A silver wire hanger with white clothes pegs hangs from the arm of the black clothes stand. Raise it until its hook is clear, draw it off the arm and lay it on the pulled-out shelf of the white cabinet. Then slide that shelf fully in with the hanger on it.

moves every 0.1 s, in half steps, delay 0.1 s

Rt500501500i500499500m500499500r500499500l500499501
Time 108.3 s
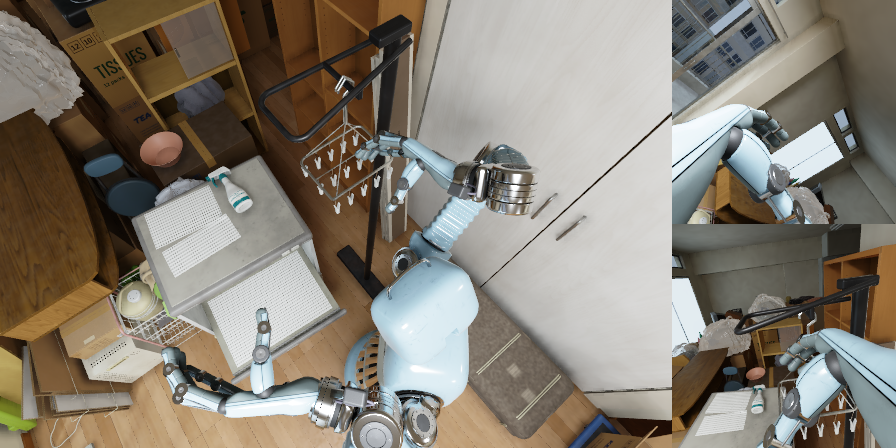C563 R518647352433569474462498593108t516523626i525655627m507655627r489656622l472656603e587671374 L458628274460491591592498540108t516477626i525345627m506345627r489344622l472344603e491678194

R503506499t500508502i500488500m500488500r500488500l501493503
R508514498499500497500t500510502i500488500l500491503
R521512512509502500500t500510500i500488500m500488500r500488500l500489501e513516510
R534504533524506507500t500512500i500488500m500488500r500488500l500489499e527530513
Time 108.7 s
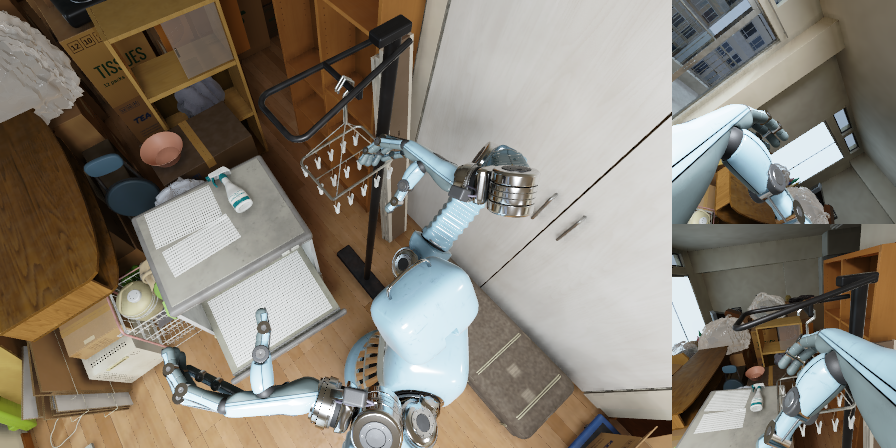C563 R520649352433570475462497593097t516531628i525644627m506644627r489645622l473647607e587672375 L458628274460491591592498540108t516477626i525345627m506345627r489344622l472344603e491678194

R550492551538510510500t500510500i500488500m500488500r500488500l500489499e537542516
R561482564551514511500t500508499i500488500m500488500r500488500l500489500e535550520
R565474568557516509500t500506499i500495500m500495500r500495500l500495500e527554526
R566468567558518507500t500504499i500495500m500495500r500495500l500495500e516552532
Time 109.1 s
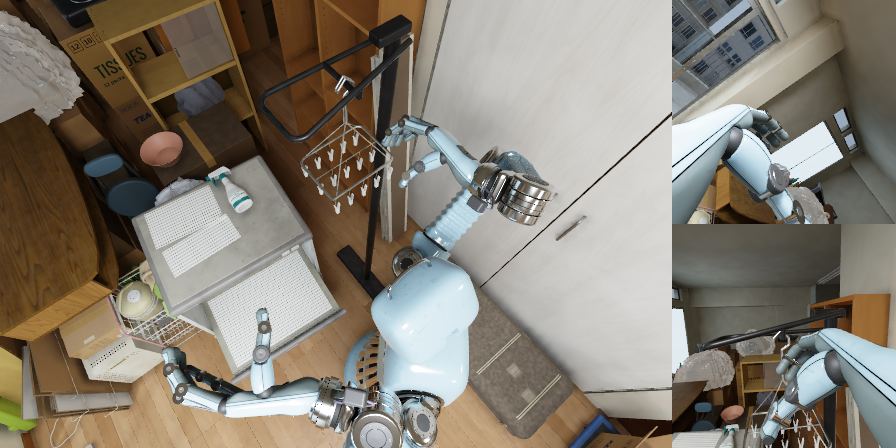C563 R531646365427568503471465589071t516542628i525629627m506629627r489630622l473632606e594680379 L458628274460491591592498540108t516477626i525345627m506345627r489344622l472344603e491678194

R571466561557518505500t500511500e505550535
R578466553556518502500t500502500i500496500e497548537
R587474544556520499500t500504500i500499500
R598484534552520497500t500503500i500498500m500498500
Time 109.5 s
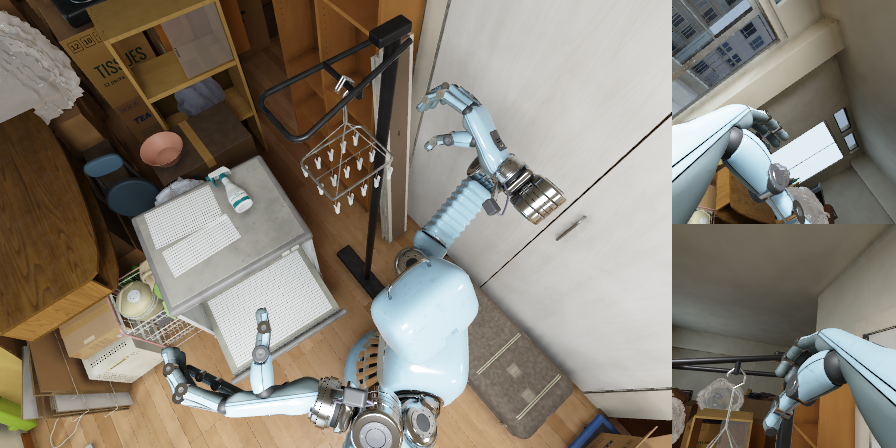C563 R547639380428557539482430569061t516548628i525625627m506626627r489626622l473629606e595692387 L458628274460491591592498540108t516477626i525345627m506345627r489344622l472344603e491678194

R607498526547518499500t500509500i500495500m500497500
R613512520546518500500t500502500i500499500m500499500e500564525
R615526516544518499500t500501500i500502500m500501500e504574521
R617538513540518502500
